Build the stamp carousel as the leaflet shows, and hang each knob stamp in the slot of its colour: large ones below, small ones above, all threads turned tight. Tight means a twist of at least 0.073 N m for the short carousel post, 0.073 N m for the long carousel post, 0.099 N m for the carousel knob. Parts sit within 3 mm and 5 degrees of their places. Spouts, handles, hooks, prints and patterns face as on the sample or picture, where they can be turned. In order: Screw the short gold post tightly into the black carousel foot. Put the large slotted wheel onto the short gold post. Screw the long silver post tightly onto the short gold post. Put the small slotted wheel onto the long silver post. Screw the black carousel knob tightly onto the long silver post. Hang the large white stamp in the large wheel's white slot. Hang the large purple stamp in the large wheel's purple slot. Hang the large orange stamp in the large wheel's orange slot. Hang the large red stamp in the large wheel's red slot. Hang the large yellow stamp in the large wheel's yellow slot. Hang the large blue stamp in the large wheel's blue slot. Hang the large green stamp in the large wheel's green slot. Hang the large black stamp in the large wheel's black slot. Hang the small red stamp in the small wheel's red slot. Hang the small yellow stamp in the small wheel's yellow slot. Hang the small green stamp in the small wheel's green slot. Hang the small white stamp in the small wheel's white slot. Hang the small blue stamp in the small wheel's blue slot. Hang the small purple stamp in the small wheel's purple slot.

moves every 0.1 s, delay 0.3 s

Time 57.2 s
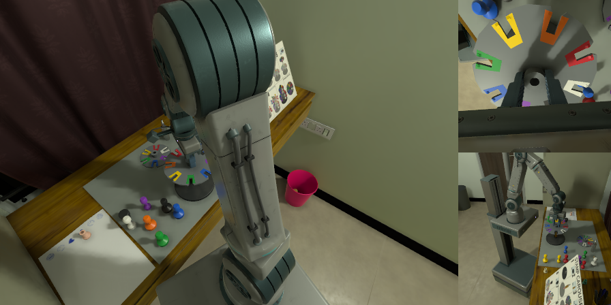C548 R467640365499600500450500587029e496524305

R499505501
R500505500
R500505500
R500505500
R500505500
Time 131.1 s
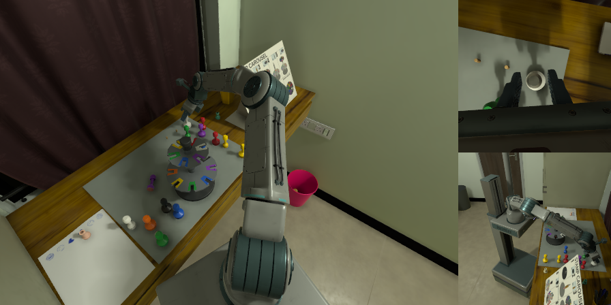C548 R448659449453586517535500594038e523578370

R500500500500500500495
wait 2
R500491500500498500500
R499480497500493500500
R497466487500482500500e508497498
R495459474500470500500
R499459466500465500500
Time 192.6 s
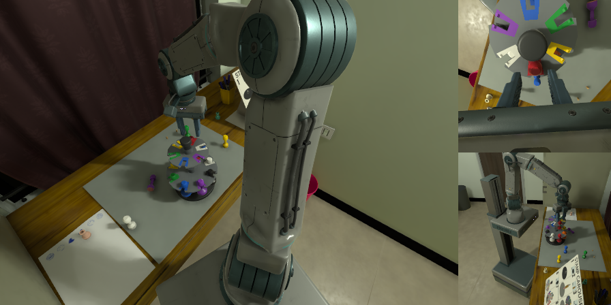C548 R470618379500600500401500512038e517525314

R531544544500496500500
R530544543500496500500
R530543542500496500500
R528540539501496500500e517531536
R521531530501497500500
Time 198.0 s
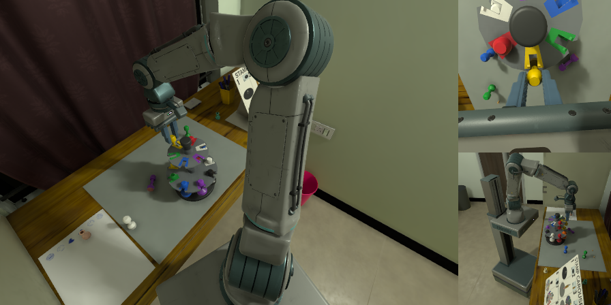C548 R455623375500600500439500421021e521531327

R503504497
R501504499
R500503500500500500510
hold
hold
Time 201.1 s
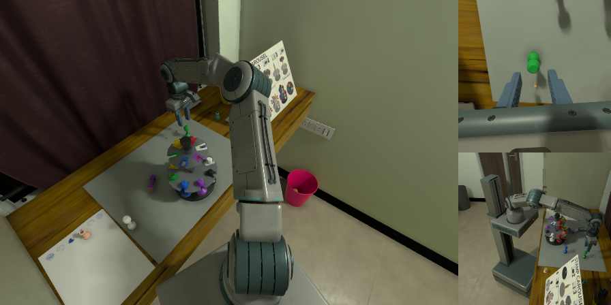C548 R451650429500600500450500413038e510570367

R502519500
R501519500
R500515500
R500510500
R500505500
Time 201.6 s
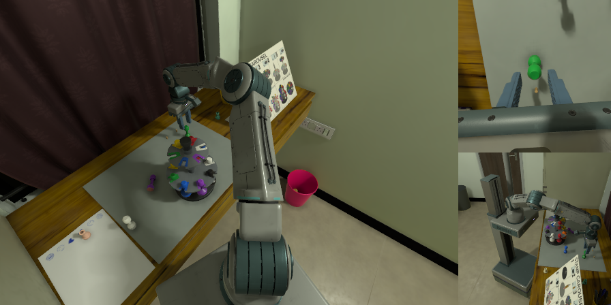C548 R452657429500600500450500414038e510573368

R500502500
hold
R500500500500500499480
hold
R500500500500500500500
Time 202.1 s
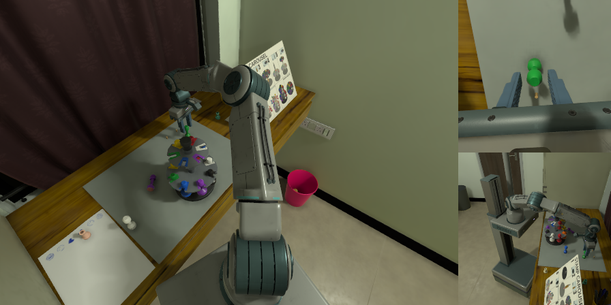C548 R452660429500600500450500413038e510574369

R500500500500500500495
hold
hold
R500492499500499501500
R500483497500498501500e505493497
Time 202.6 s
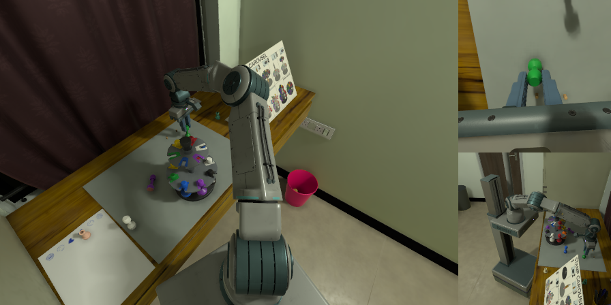C548 R452660429501600500450500414021e509574369

R498474488500493500500e508485493
R496470475500489500500
R493468459500484500500
R491468446499481500500
R490469440499479500500
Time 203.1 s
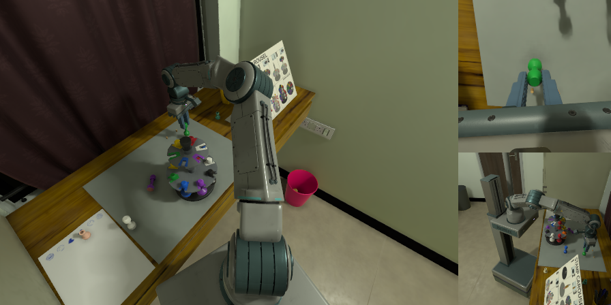C548 R451651424500600500458500409021e512568365

R490471438499479500500e511467473
R489473437499479500500e510470473
R489474437499479500500e508472473
R490473437500479500500e507473472
R491474437499479500500e507476471
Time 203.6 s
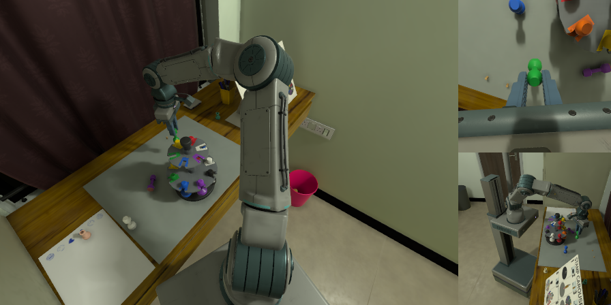C548 R446636395500600500492500400021e518549352

R495475439499480500500e507478471
R498478444499481500500e508481472
R504485458499485500500e510486478
R509493474499490500500e511492486
R513500490499494500500e512497494
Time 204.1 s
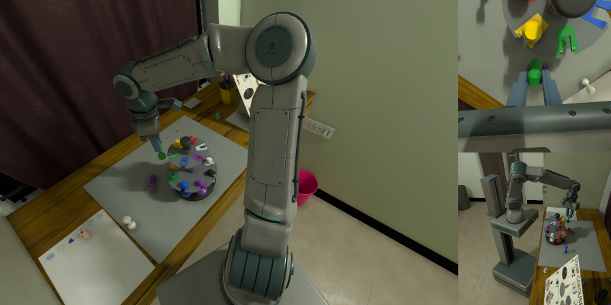C548 R443623364500600501528501404021e522537337

R514504500
R509504503500499500500
R503502502
hold
R500500500
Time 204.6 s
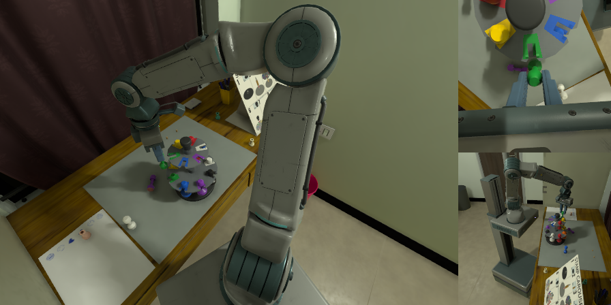C548 R448623358500600500538500407021e527535332

R501500501
R504500502
R507500503
R512500505
R515500506
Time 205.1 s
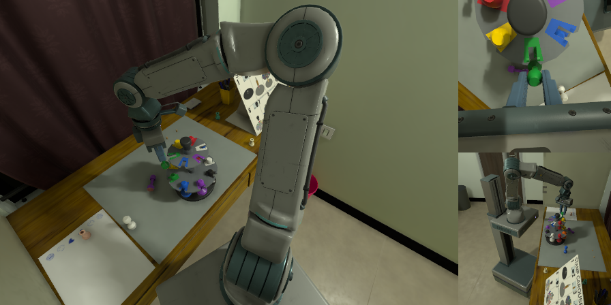C548 R449623358500600500538500407021e528535332

R515500506
R513501505500499500500
R508502503
R504504502
R501504501
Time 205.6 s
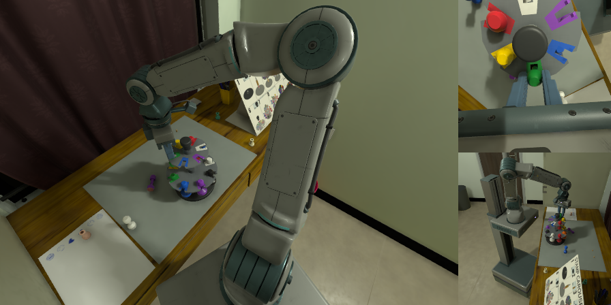C548 R455623361500600500538500408021e532535331

R500503500500500500510
hold
hold
R500500500
hold
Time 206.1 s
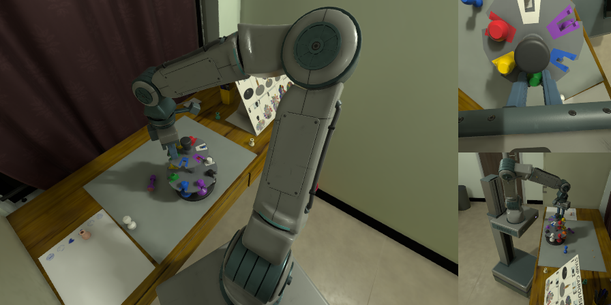C548 R456625361500600500539500408031e533535331

hold
R500493500
R500485500500500500508
R498480498500499500500
R495482495500497500500
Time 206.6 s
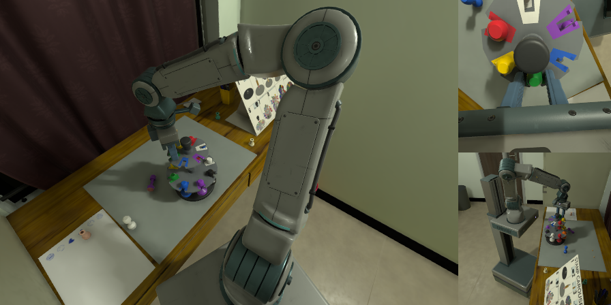C548 R456624361500600500539500408031e533535331

R488494488500495500500
R480507479499493500500e488502508
R471521471499490500500e478505514
R465530467500488500500e470506518
R463535464500487500500
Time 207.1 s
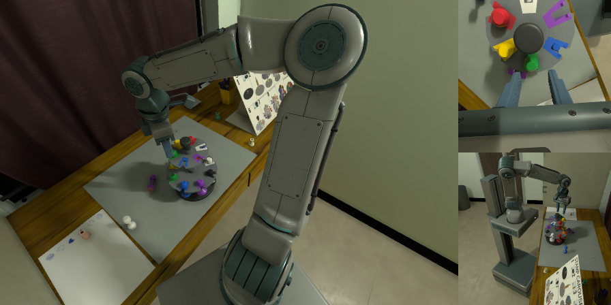C548 R452619356500600500544500410039e531534330

R463536463500487500500
R464536463500486500500
R464535464500486501500
R465534465500487501500e454518516
R468531469500489501500e455519514
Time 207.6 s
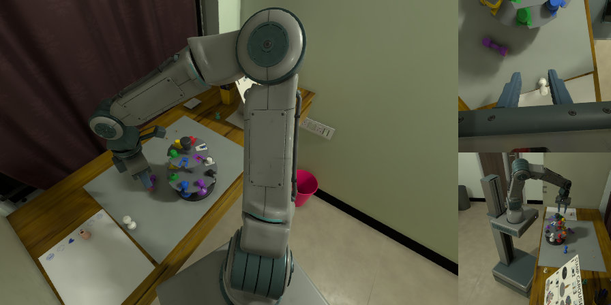C548 R433636338501600500564499423039e511538339

R476523477500492500500e465515509
R485514485500495500500e478510504
R494507493500497501500
hold
hold
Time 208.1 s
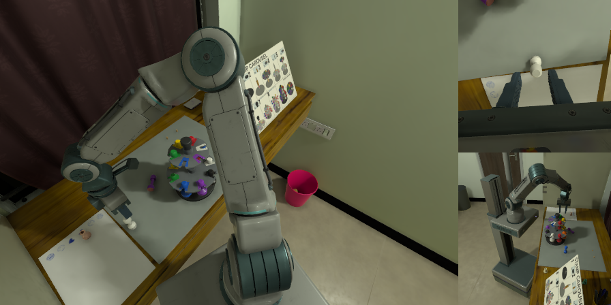C548 R419650324501600500576499435039e492546345

R500499500
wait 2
R500507499
R501514499500501500500
R501518499
R501518499
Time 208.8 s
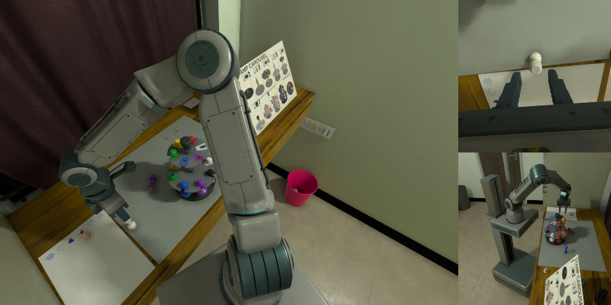C548 R419651324500600500577500436039e491546345

R501515499
R500510500
R500505500
R500502500
hold
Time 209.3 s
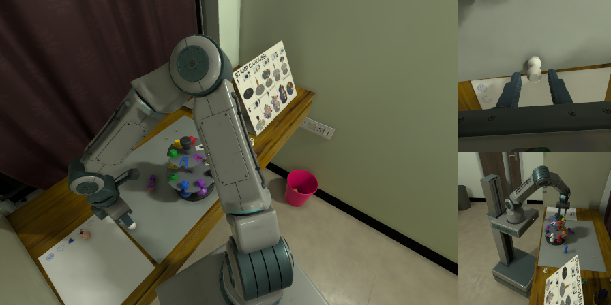C548 R419659323500600500576500435039e487549346

hold
R500500501500500500479
hold
hold
hold
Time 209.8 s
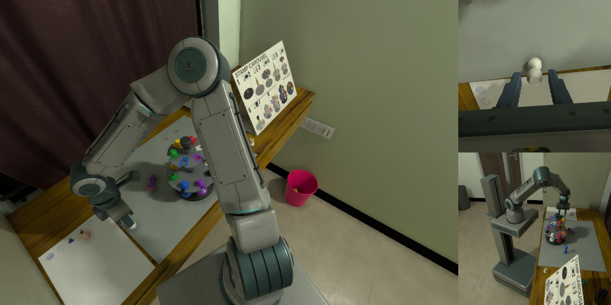C548 R419660323500600500576500435021e487549346

R501500500500500499495
hold
R500500500500500500500
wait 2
R500492500
R501484502500501500500
R505475511500503500500
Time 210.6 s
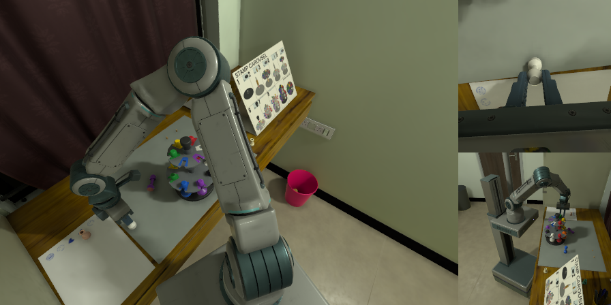C548 R419660323500600500576500435021e487550347

R510470523500504500500e528489498
R516466537500506500500e537489500
R520465547500507500500e541491500
R522466552500507500500
R523468553500507500500
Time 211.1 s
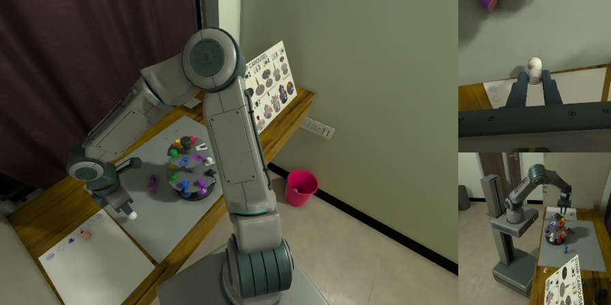C548 R424646335500600500571500430021e498545345

R524469553500507499500
R525471554500508499500
R527472554500508500500e526501501
R530475553500508500500e526503501
R537479550501507500500e526502499
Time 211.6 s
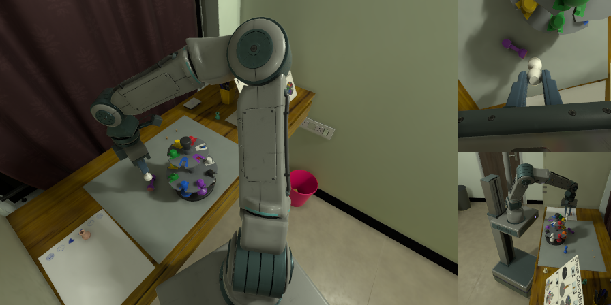C548 R435631359500600500563500422021e516542344

R542484545501507499500e527501496
R551489537500507500500
R557494527500507500500
R561497511500507500500
R559498495500507499500e536489468
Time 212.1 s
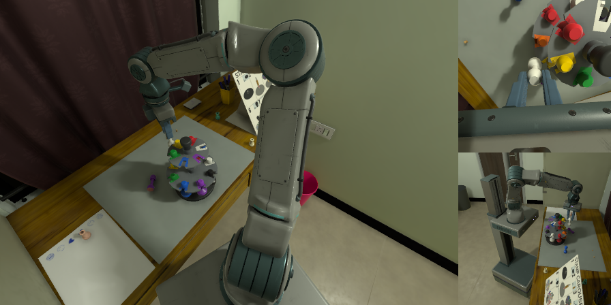C548 R455621383500600500552500415021e531543342

R555500480500507499500e534486460
R548502471500507499500e529485456
R532503470500505500500
R516505476500504500500
R500506485
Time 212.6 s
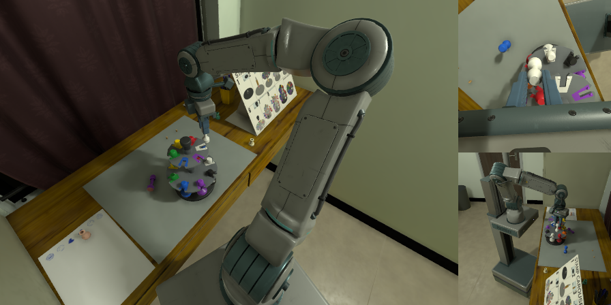C548 R483620380500600500541500409021e548537325

R491506491
R491504496
hold
hold
hold
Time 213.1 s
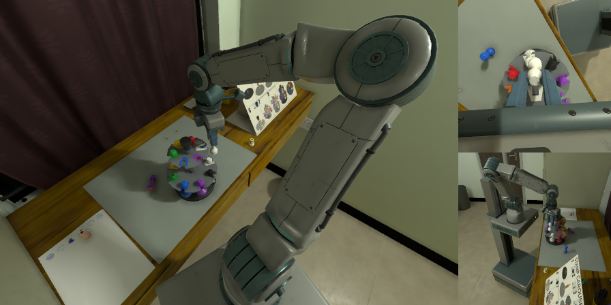C548 R485623372500600500538500408021e549534319

R497498499
R493497498499500500500
R487498496
R484500495
R485500495
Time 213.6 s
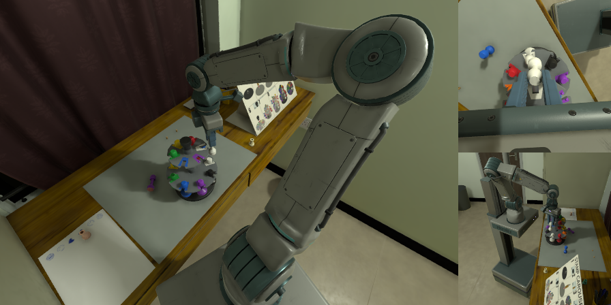C548 R483622372500600500538500407021e548534319

R488500495
R492502497
R495504498
R499504499
R500503500500500500510
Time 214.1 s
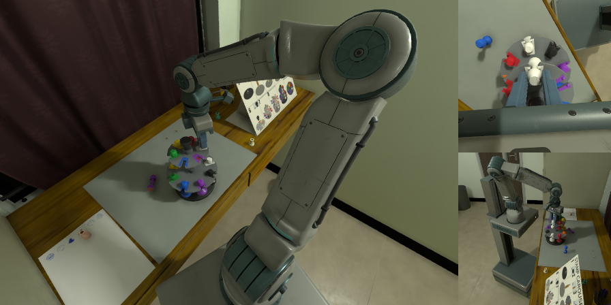C548 R477623370500600499538499407021e544533321

R500502500
hold
hold
hold
hold
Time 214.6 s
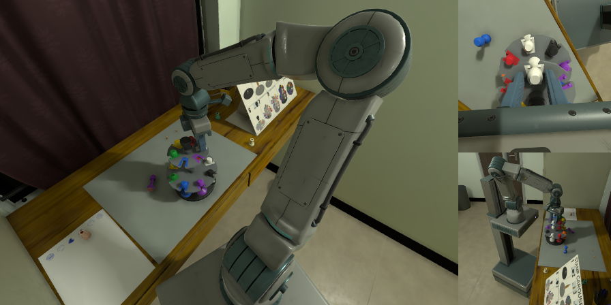C548 R477624370500600499538499407031e543533322

R500492500
R500483501500500500507
R501479504
R501481510500499500500
R502491522500498500500
R502503535500497500500
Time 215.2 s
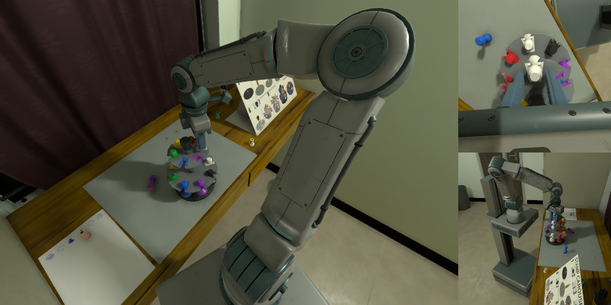C548 R477620370500600500538500407038e544532320

R501520545500497500500
R499534548500496500500e498529548
R495545544500496500500e496534550
R492551539501495500500e493536547
R490553532501495500500
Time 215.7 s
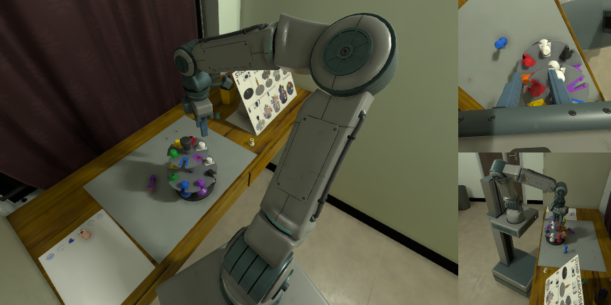C548 R477621385500600499542499409038e543540334

R490550525501496500500
R492539516501497500500
R494526508
R497512503
hold
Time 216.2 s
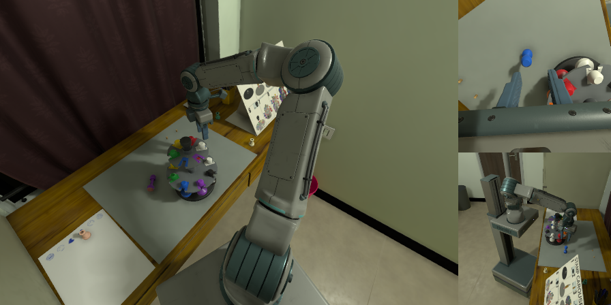C548 R474646402500600499549499413038e538557354

hold
hold
R499507500
R499514500500499501500
R500518500
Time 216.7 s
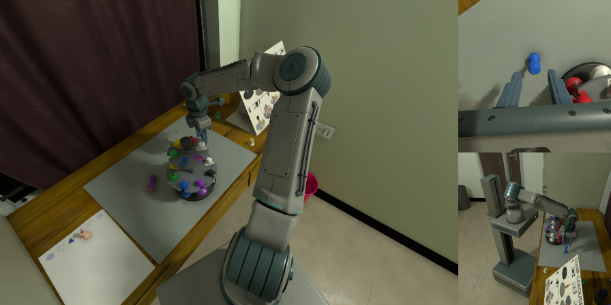C548 R472651404500600500549500413038e538558355

R501518500e502510507
R500514500e501509506
R499510500
R500505500
hold
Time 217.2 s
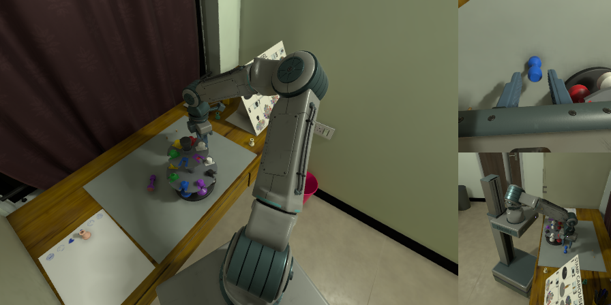C548 R472659404499600500550500413038e538562358

R500501500
R500501500500500500480
hold
hold
R500499500500500500495
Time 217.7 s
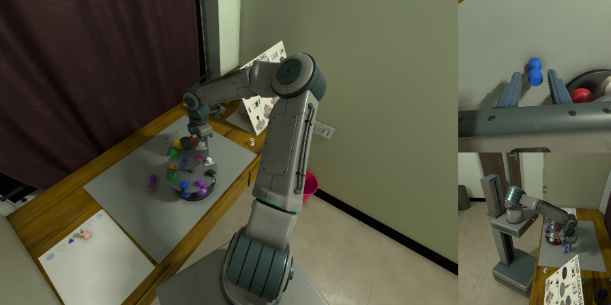C548 R472660404499600500550500413021e538563359

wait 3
R500492499
R502482498500498500500
R511468493500493500500
R520459487500488500500e521479475
R526454475500485500500e528474466
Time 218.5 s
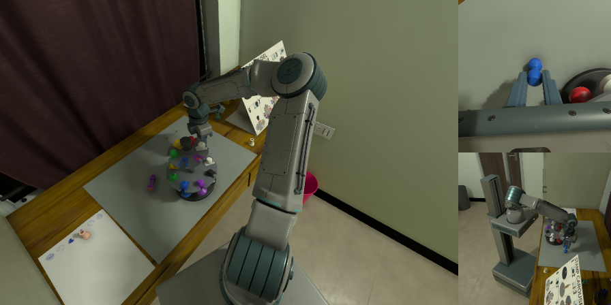C548 R472657403499600500551500414021e538561357

R527456464500483500500e530472459
R526458455500482500500e529472453
R525461451499482500500e528475450
R521465447499483500500e526480450
R514469444499483500500e525485453
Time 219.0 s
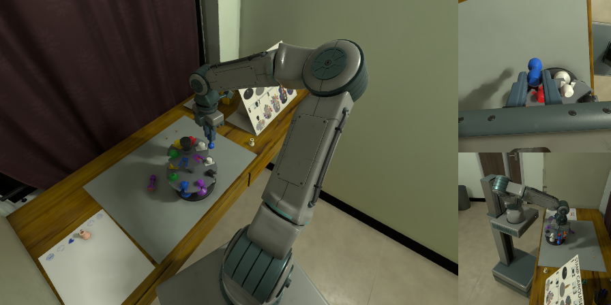C548 R484635390499600501572501430021e551548339

R502477440499482500500
R489485440499482500500
R475492443499482500500
R463496448499483500500
R453499458499483500500
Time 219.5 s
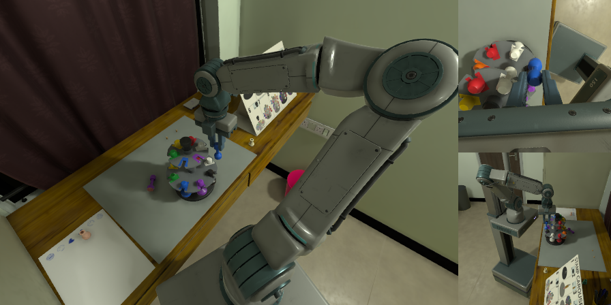C548 R488621361499600501590501456021e562540317

R449500470499484500500e463488517
R458501485499488501500
R471503497500492501500
R487506507500495501500
R495507512
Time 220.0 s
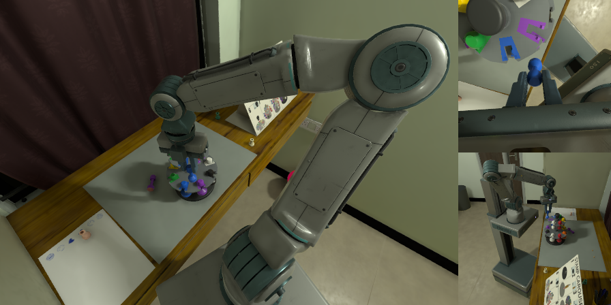C548 R468620342500600500598500482021e550535322

R499504510
hold
hold
hold
R500501504500499500500
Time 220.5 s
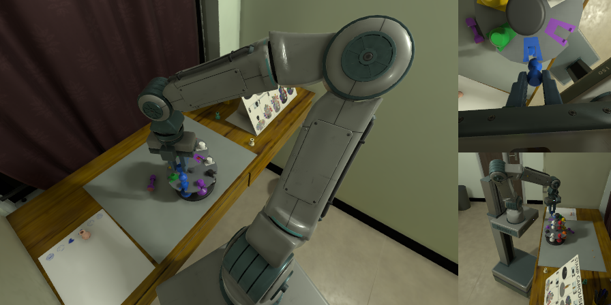C548 R464622346499600500599501486021e545536326

R501501508500499499500
R501501514
R502500517
R502500516
R502501513
R501503508
